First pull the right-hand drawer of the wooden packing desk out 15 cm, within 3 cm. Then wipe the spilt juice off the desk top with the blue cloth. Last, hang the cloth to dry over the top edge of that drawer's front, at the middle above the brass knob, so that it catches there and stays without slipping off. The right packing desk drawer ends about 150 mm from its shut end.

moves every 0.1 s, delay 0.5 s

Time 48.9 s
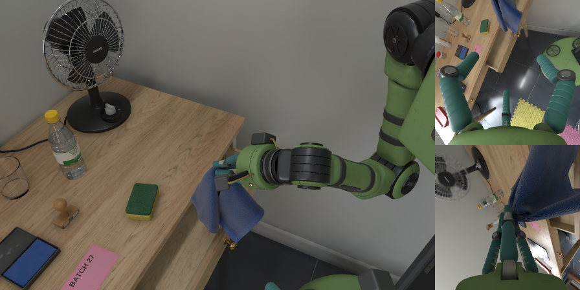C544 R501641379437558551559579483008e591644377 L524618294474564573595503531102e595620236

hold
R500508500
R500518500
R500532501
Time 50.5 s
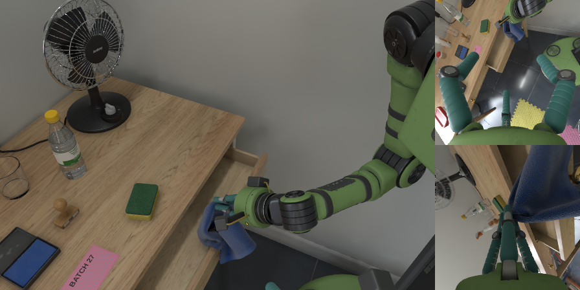C544 R501675379437558552559579483008e598643384 L525618294474564573595503531102e595620236

hold
hold
hold
hold
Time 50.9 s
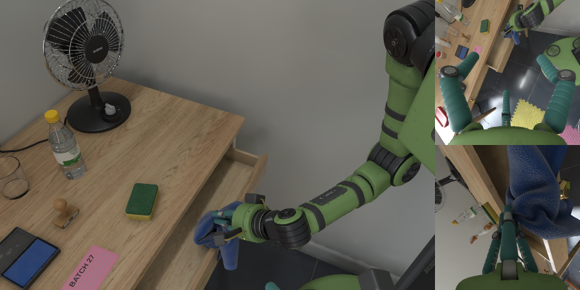C544 R500689379437558552559579483008e595644385 L524618294474564573595503531102e595620236

hold
hold
R500500500500500500540
R500500500500500500540
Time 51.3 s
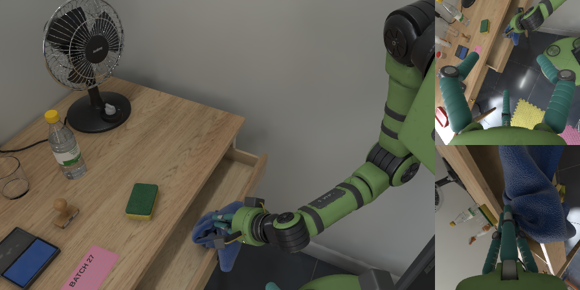C544 R500691379437558551559579483008e595644385 L525618294474564573595503531102e595620236

R500500500500500500540
R500500500500500500536
hold
hold
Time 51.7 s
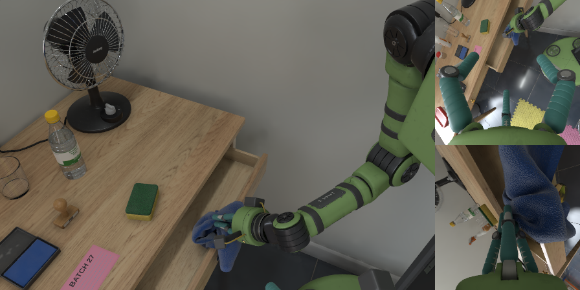C544 R500691379437558551559579483008e595644385 L525618294474564573595503531102e595620236

R500499500
R502493498
R505485495
R509471492
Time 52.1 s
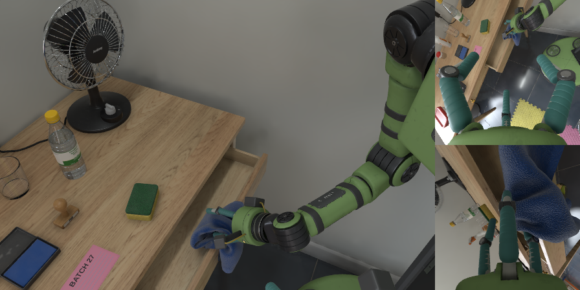C544 R500691379437558551559579483060e595644385 L524618294474564573595503531102e595620236

R511458491e512497495
R509449493e509497495
R504447496e504498494
R501450499e500499492
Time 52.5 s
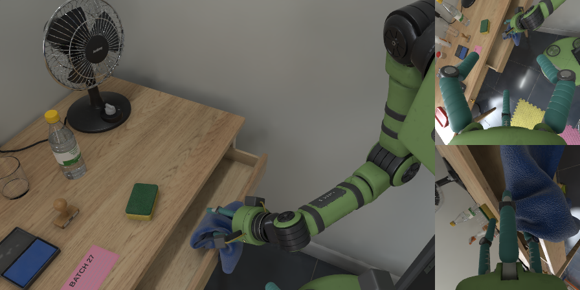C544 R501690379437558551559579483060e595644385 L524618294474564573595503531102e595620236

R500454500e497500491 L500500500
R500461501
R500469501
R500481500
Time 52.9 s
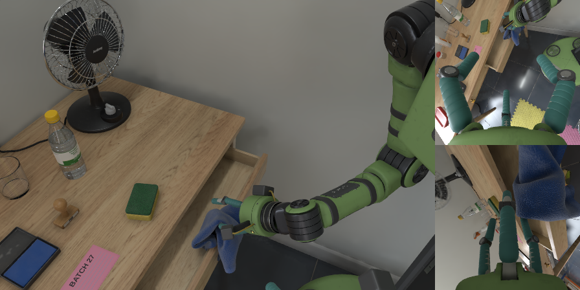C544 R504675376437559551559579483060e599643384 L525618294474564573595503531102e595620236

hold
hold
hold
hold
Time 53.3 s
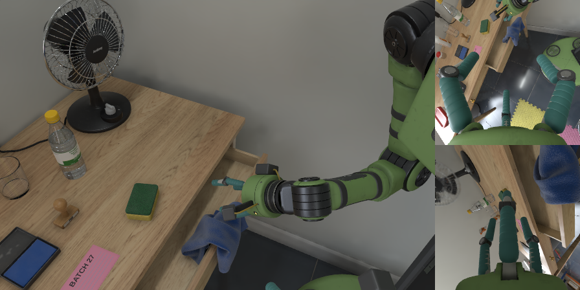C544 R504659376437559551559579483060e599643381 L525618294474564573595503531102e595620236

hold
hold
hold
hold
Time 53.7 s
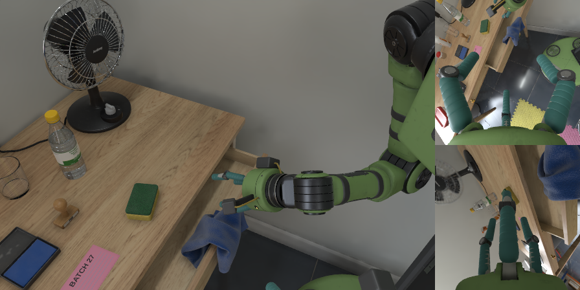C544 R504655376437559551559579483060e598643379 L525618294474564573595503531102e595620236

hold
hold
hold
hold
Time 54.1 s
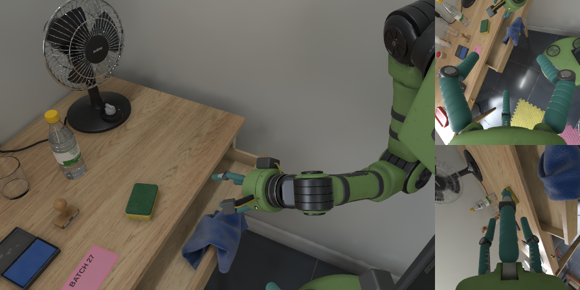C544 R504655376437558551559579483060e598643379 L525618294474564573595503531102e595620236

hold
hold
hold
hold
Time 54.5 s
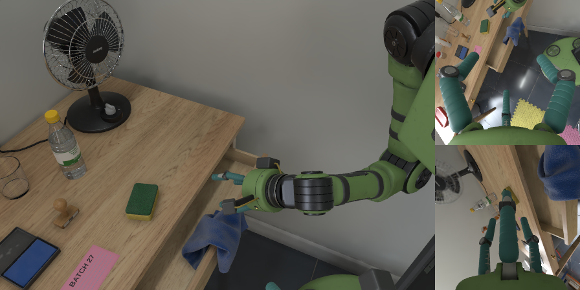C544 R504655376437558551559579483060e598643379 L525618294474564573595503531102e595620236

hold
hold
hold
hold
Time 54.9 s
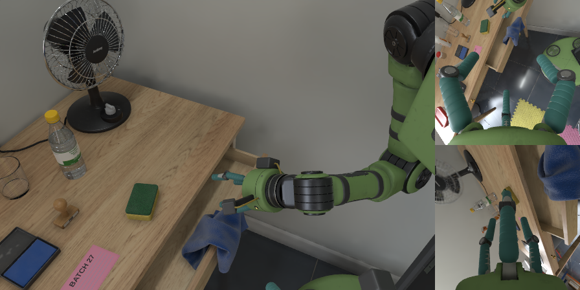C544 R504655376437558551559579483060e598643379 L525618294474564573595503531102e595620236

hold
hold
hold
hold
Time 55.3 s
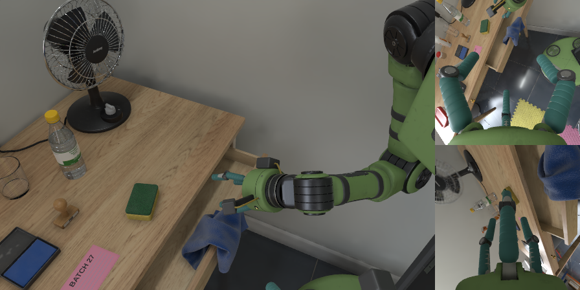C544 R504655376437558551559579483060e598643379 L525618294474564573595503531102e595620236

done
